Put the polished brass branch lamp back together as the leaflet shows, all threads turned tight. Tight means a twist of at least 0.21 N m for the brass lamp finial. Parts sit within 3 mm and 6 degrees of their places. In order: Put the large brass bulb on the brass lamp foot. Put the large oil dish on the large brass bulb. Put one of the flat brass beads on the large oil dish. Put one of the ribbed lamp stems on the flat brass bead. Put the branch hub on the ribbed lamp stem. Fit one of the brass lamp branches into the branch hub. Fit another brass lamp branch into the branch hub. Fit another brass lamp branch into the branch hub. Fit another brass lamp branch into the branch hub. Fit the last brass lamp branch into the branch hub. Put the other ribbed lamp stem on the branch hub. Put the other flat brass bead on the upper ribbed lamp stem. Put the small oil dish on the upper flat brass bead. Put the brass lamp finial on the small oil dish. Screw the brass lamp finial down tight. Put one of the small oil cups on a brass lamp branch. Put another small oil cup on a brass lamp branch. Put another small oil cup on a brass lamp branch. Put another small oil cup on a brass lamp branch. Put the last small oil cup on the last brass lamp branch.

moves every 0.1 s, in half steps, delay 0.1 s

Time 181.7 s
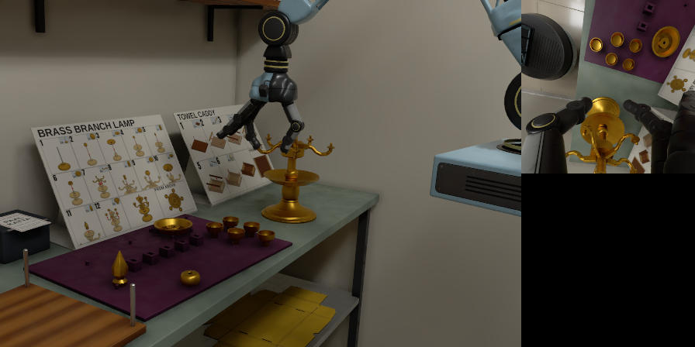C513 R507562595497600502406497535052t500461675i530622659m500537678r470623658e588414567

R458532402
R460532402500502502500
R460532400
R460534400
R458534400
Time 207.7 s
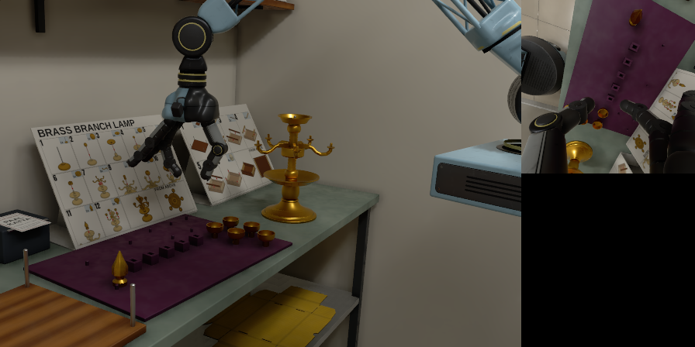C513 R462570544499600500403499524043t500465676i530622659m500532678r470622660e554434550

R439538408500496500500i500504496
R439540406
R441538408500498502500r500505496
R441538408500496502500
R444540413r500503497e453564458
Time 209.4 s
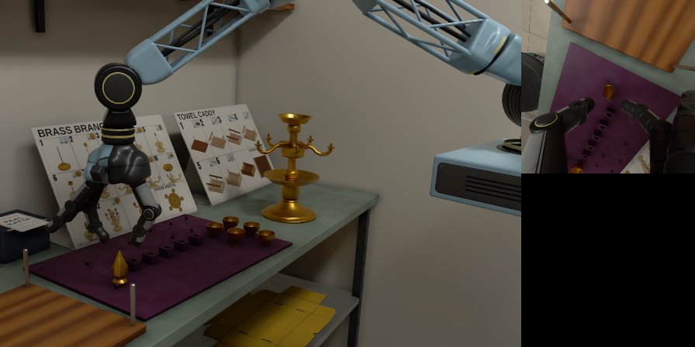C513 R436591506499600500402499520044t500465676i530622659m500532678r470624657e532462531

hold
hold
hold
R500514504
R499526508
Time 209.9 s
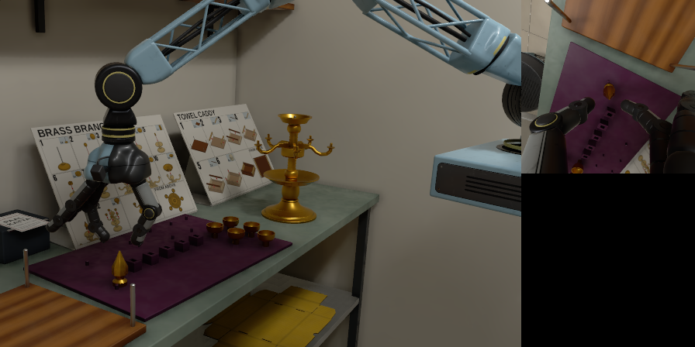C513 R436591507499600500402499520044t500465676i530622659m500532678r470624657e532462531

R499538506
R498542502
R500546500500500500500
R500544500
R502538500
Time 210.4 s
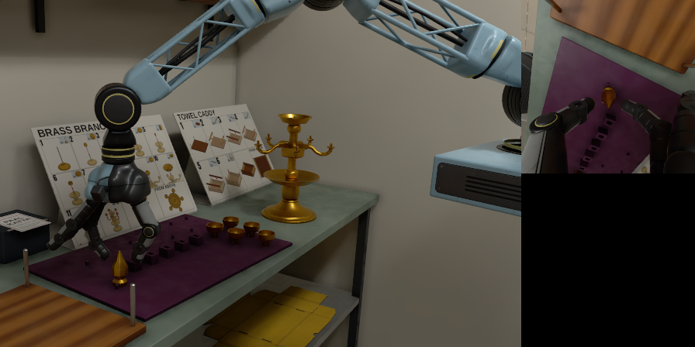C513 R436602507500600500402500520044t500465676i530622659m500532678r470624657e529468531

R502532500
R502520502
hold
hold
R500498500
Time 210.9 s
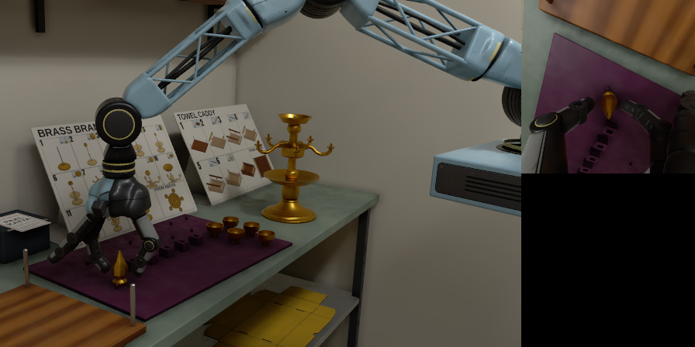C513 R436607507500600500402500520044t500465676i530622659m500532678r470624657e528471531

hold
R500500500
Rt500501500i500503497m500499500
Rt500504500m500495500
Rt500508500m500492500
Rt500511500i500503497m500490500
Rt500511500m500489500
Rt500511500m500501500
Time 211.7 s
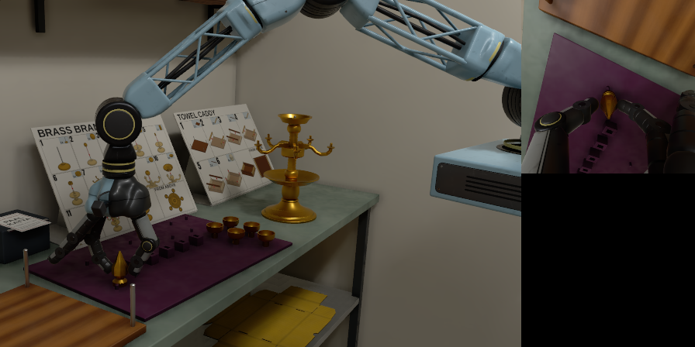C513 R436607508500600500402500520027t500474676i530621660m500524678r470624657e528471530

Rt500504498i500503498m500490496r500498501
Rt500512494i500499500m500475489r500495504
Rt500520490i500495504m500461481r500493506
Rt500521490i500492506r500492506
R500494500t500523490i500492506m500463482r500492506
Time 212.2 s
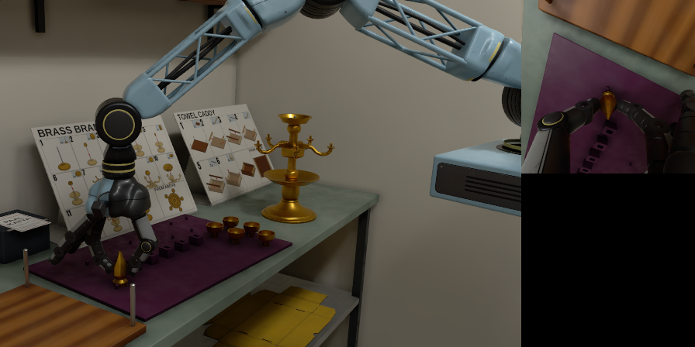C513 R436607508500600500402500520023t500476675i530617663m500522677r470617663e528471530

R500478500i500492506r500492506
R502456502i500492505r500492505
R512430516500492500500i500492505r500492505
R524416535500484500500i500492505r500492505
R539424559500474500500i500492505r500492505
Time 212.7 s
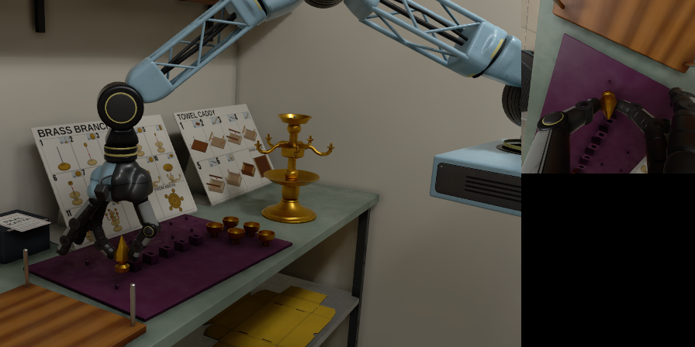C513 R438595510499600500401499514023t500476675i530605671m500523677r470605671e532462533

R551440579498466498500r500492504
R558450588498460498500
R559450590498460498500
R562450588500460500500r500497501
R560450588500460498500e556448571
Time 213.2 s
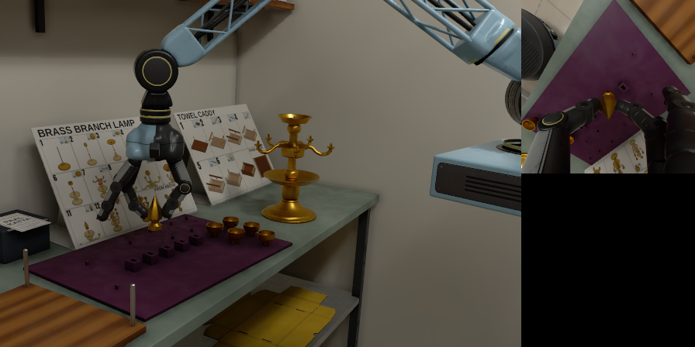C513 R453582531499600500402499482023t500476675i530599675m500522677r470597675e545445550

R558452588500460498500
R558452590500460498500
R559452590500460498500
R560450588498460498500
R560450588498462498500
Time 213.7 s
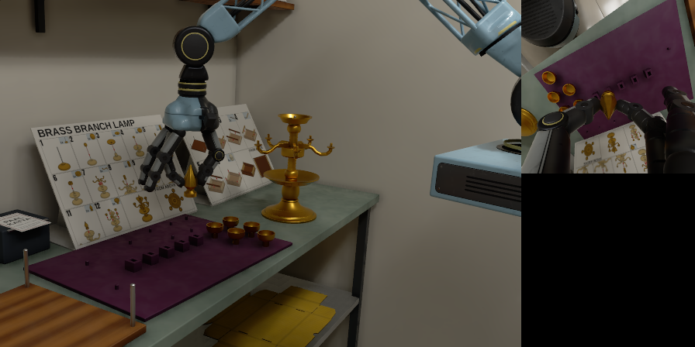C513 R468570554499600500415499448023t500476675i530599675m500522677r470595676e561433566

R558452588500462498500
R558452588500460500500
R558452588500460500500
R559450590500460498500
R558452590500462498500
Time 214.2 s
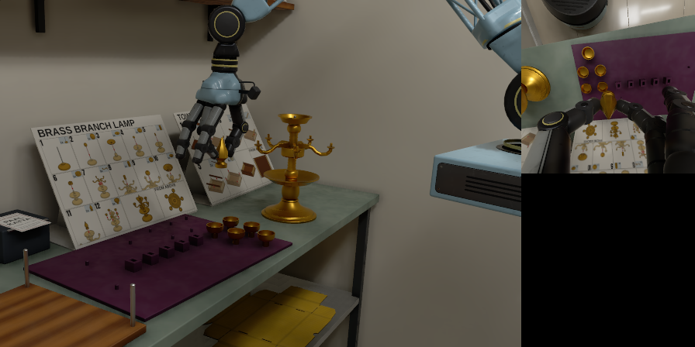C513 R483558576499600500438500422023t500476675i530599675m500522677r470595676e579424578

R558452588498462498500
R558452588498462498500
R560452588500460498500e570482537
R558452588500460500500e569484533
R558452590500460500500e567486528
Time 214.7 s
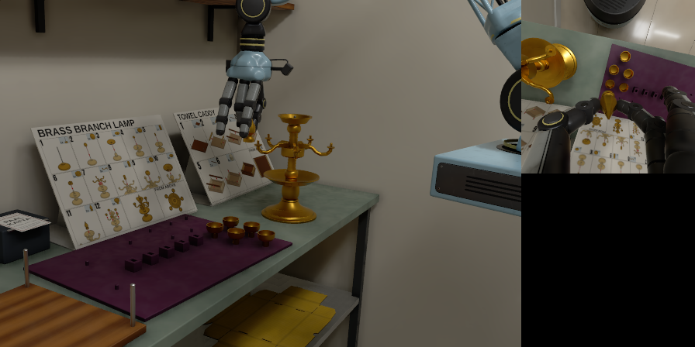C513 R498546598500600500469500405023t500476675i530599675m500522677r470595676e597418586

R558452588500462500500
R558452588500462498500
R558452588500460500500
R558452588498460500500
R558454588500460500500
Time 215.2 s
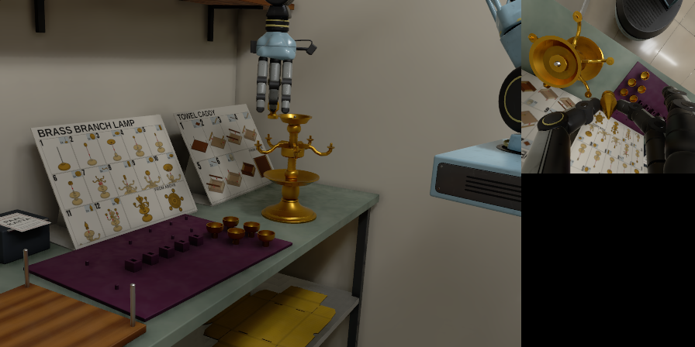C513 R513534620499600500504500400023t500476675i530599675m500522677r470595676e614415592

R558456586500462498500
R554462583500462498500
R548486570500464500500
R536512555500468500500
R521534529500480500500
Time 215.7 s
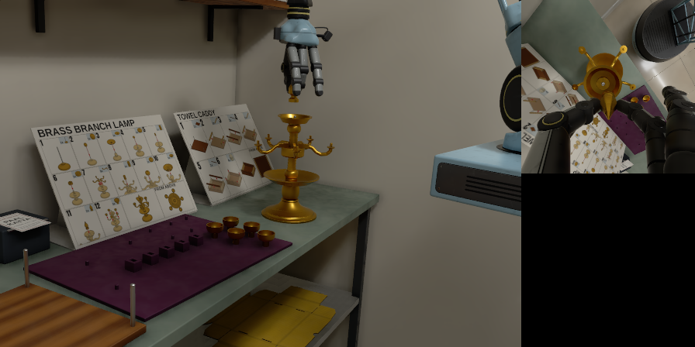C513 R526528639500600499536500407023t500476675i530599675m500522677r470595676e624416597

R505540511500490500500
R500530500
hold
hold
hold
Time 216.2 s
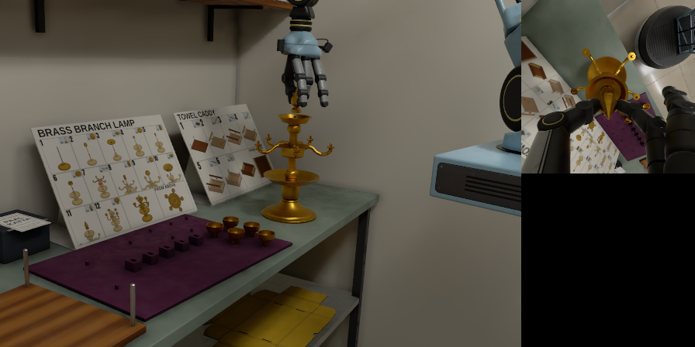C513 R527534641500600499540500408023t500476675i530599675m500522677r470595676e624419600

hold
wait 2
R500500500
R498504502500500498500
R498506502
R496508501500500498500
